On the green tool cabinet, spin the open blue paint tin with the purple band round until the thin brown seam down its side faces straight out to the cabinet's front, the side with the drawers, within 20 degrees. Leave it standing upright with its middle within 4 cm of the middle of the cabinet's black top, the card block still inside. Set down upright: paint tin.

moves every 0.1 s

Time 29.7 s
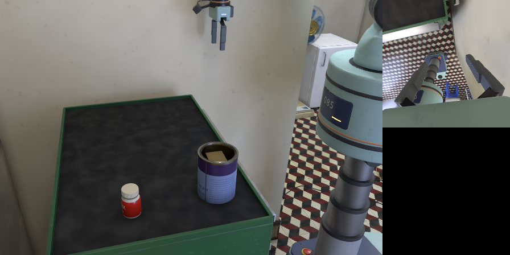C529 R524586556500600500474500597080e588461530

R500500500500500500460
R500500491500500500460
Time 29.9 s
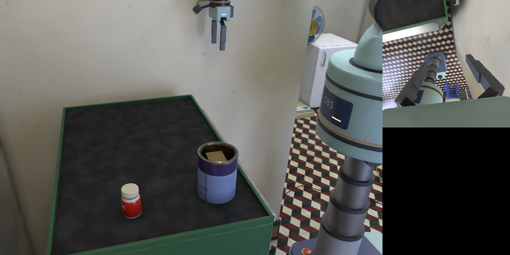C529 R524586556500600500474500597080e588461530

R500501477500500500460
R499503455
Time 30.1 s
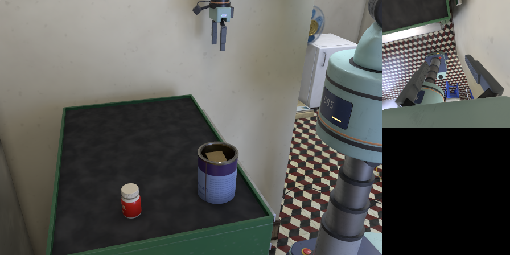C529 R524586552500600500474500597069e588461529

R498505434500500500460
R497507420500500500460
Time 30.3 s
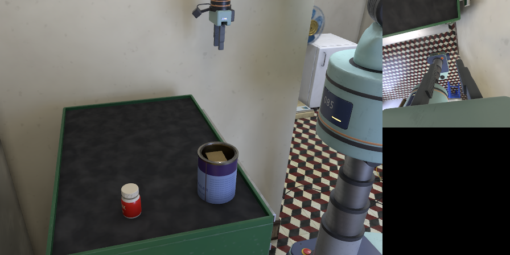C529 R524587540500600500474500597033e588460524

R497508413500500500479
R498509412
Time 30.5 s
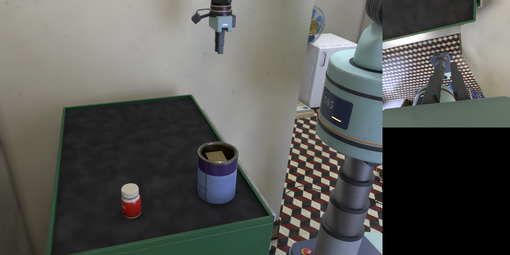C529 R523589526500600500474500597016e588460518

R498509411
R498509411
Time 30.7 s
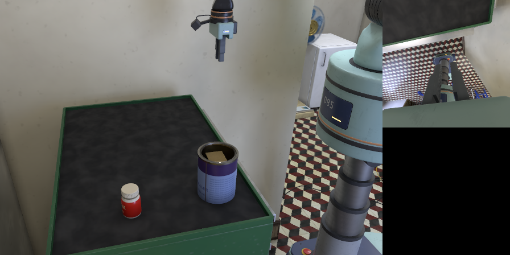C529 R523590511500600500474500597016e587460511

R497509411
R497509411
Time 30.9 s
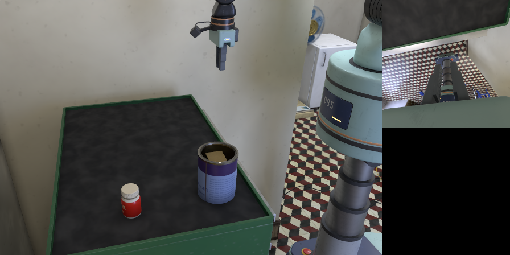C529 R522592496500600500474500597016e586461504

R497510412
R498510412
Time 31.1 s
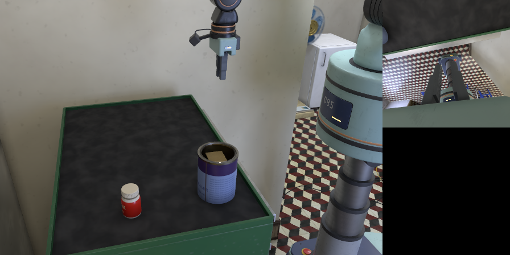C529 R522593481500600500474500597016e585463497

R498511412
R498511411
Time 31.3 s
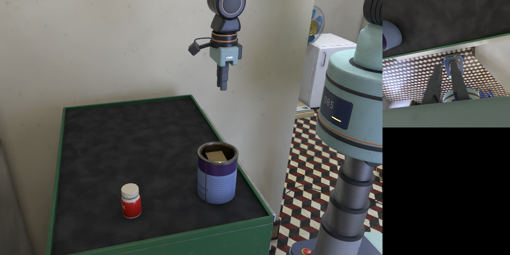C529 R521595467500600500474500597016e584466489

R497512412
R497512412
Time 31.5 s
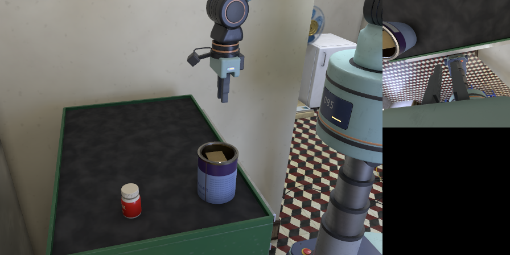C529 R521597452500600500474500597016e583470481

R497513412
R498514412
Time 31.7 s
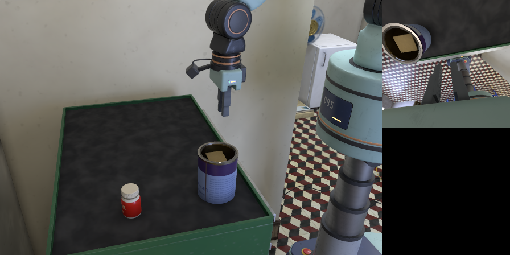C529 R520600437500600500474500597016e582474473

R498514412
R498513421
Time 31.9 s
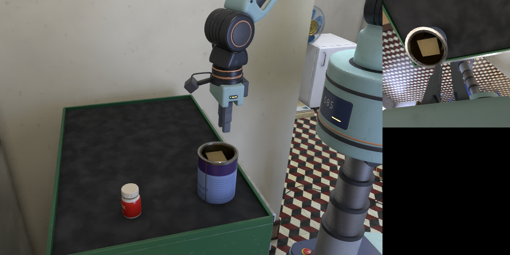C529 R520602422500600500474500597016e581480465

R498510435
R498508457
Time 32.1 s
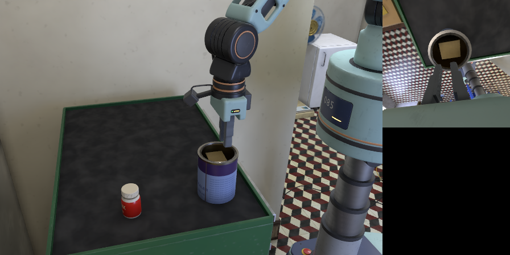C529 R519604412500600500474500597016e580486459

R500504477
hold
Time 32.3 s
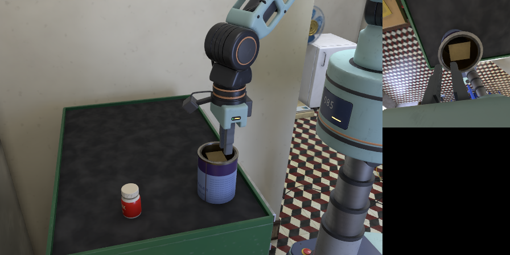C529 R520605408500600500474500597016e580489456

hold
hold
hold
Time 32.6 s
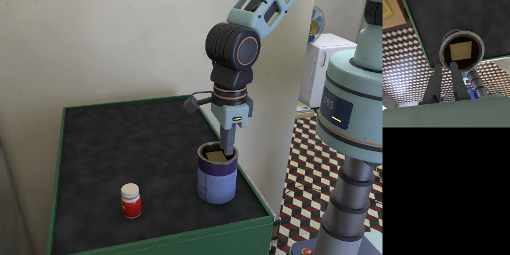C529 R520605408500600500474500597016e580489455

hold
hold
R499499502
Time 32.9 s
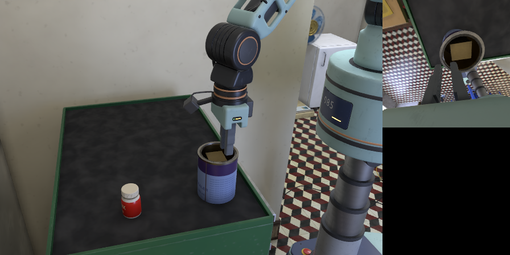C529 R520605408500600500474500597016e580489455

hold
hold
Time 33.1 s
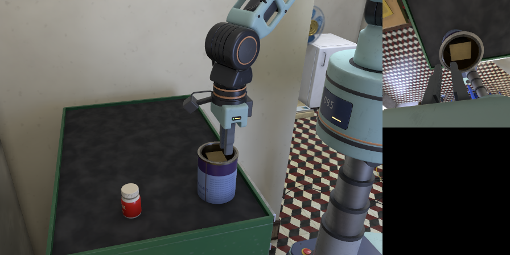C529 R519605408500600500474500597016e580489456

hold
hold
R500505494
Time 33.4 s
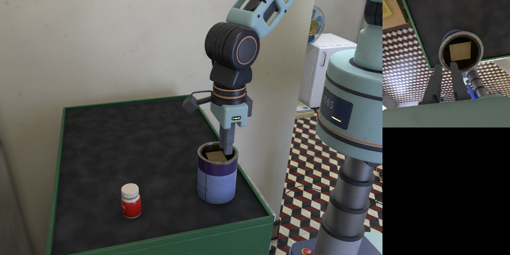C529 R519605408500600500474500597016e580489456

R499510488
R499516488
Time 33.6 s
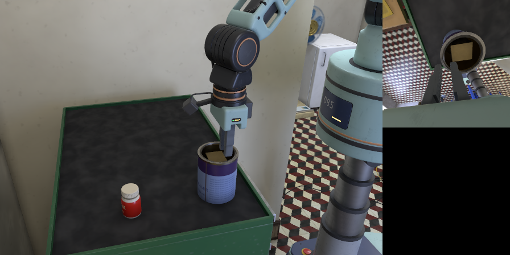C529 R519606407500600500474500597016e580491455

R499520492
R500524498
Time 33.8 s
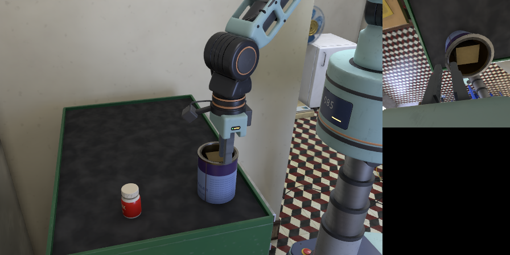C529 R519609405500600500474500597016e579494453

R500528500
R500527501
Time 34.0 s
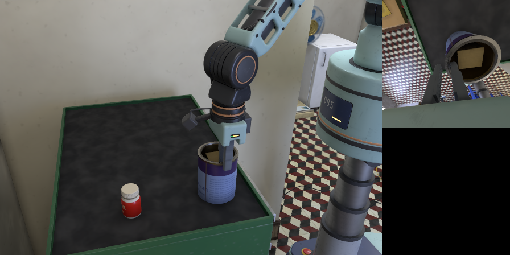C529 R519613405500600500474500597016e578496452

R500524501500500500484
R500514501
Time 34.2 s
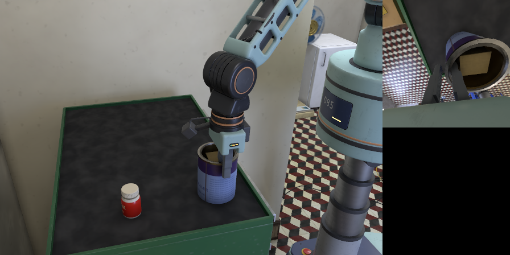C529 R519618405500600500474500597016e577499451

hold
R500502500
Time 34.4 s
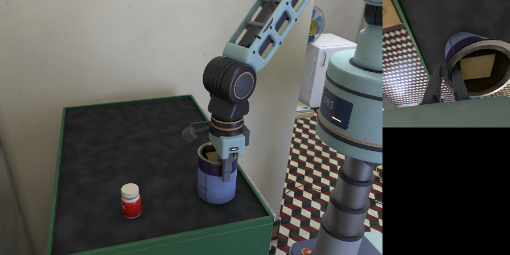C529 R519620405500600500474500597016e576500451

hold
hold
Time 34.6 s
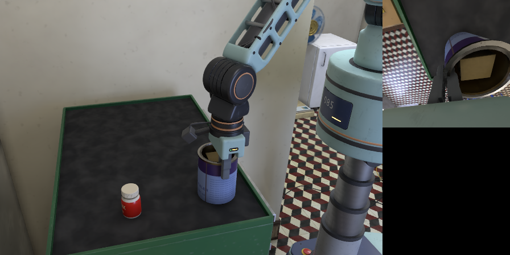C529 R519620405500600500474500597004e576500451

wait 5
R500500499
hold
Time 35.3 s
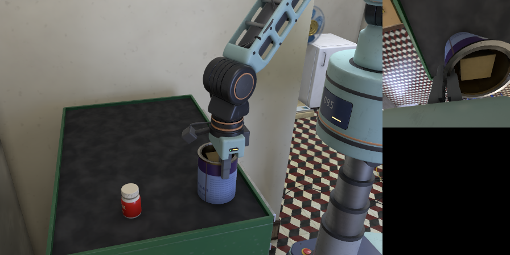C529 R519620405500600500474500597004e576500451

hold
R501495500
